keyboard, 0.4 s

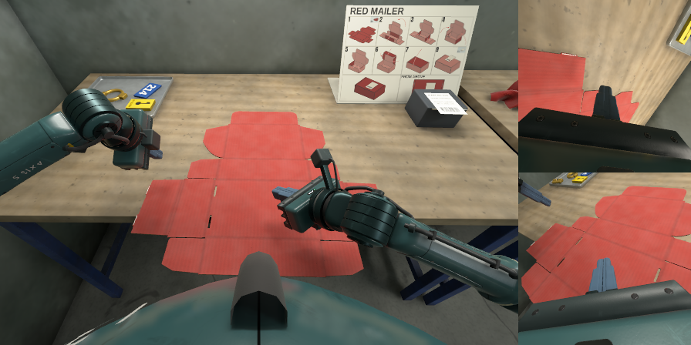R 43 412 313, -52 56 64, 78 1 62, 0. L -242 397 417, 4 86 50, 0 -50 87, 0. Base. Head 0 48. Camera 1266, 0 74 67, 100 0 0

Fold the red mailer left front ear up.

R> a17 f23 z57 L> d5 r3 w22 k5 e2 l15
